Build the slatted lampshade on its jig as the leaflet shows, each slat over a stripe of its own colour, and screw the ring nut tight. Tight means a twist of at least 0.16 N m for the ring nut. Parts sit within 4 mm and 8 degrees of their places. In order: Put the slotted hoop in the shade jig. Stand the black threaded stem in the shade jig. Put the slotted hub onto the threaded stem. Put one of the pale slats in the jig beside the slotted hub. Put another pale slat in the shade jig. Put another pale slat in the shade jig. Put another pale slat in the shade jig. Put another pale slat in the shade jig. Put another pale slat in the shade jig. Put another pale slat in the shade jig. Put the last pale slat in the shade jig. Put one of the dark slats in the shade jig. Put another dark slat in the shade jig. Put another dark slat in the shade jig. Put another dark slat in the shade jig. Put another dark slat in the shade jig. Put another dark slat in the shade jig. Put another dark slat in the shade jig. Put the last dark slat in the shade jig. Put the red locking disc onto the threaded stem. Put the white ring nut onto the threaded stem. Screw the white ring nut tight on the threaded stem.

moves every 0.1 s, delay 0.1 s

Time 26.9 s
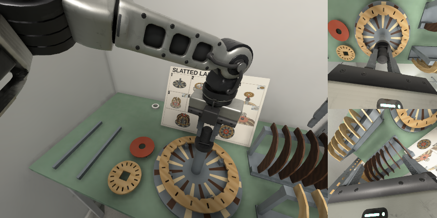C538 R603560300500600500433500574110e630525236 L530575314501600500587500450027e462500299 E502538

L500504500
L500502500
hold
hold
L500500500
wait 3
L500500500500500500523
hold
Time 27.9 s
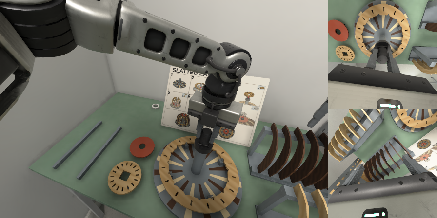C538 R603560300500600500433500574110e630525236 L530576314501600500587500450027e462500299 E502538

hold
hold
hold
L499498500
L497492499499501498500
L493478499498502494500
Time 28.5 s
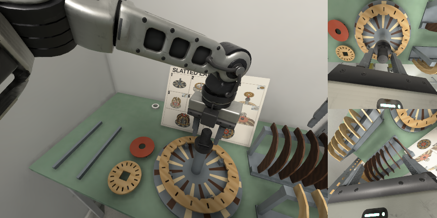C538 R603560300500600500433500574110e630525236 L529574314502600500587499450050e460499299 E502538

L489465499497503491500
L485453498497504488500
L481447497496505485466
L478445497495506481500
L475449496493506476500
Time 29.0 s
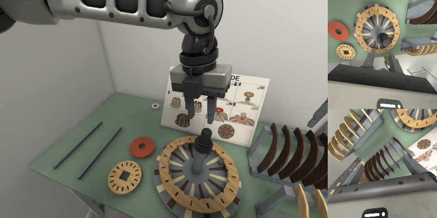C538 R603560300500600500433499574110e630525236 L521550312526596493579474444016e437494297 E502538

L472457494491507471500
L469472491489507467500
L469494489488505465500e430553487
L471514486487503465500
L474530484487500468500
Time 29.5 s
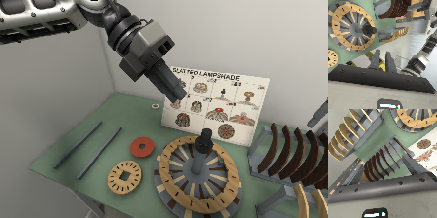C538 R603560300500600500433499574110e630525236 L505540307574562473543427447016e400517291 E502538

L476540484487498472500
L478544484487495476500
L479546484488493479500
L479547484489491481500
L479546484490489483500
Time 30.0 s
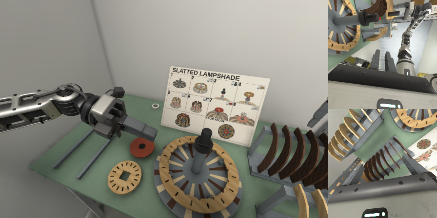C538 R603560300500600500433499574110e630525236 L493563299595518474509406468016e382545272 E502538

L479545484491487484500
L479544485491484486500
L478543485491481488500
L478541485491479490500e492508467
L477538487492477491500e495506472
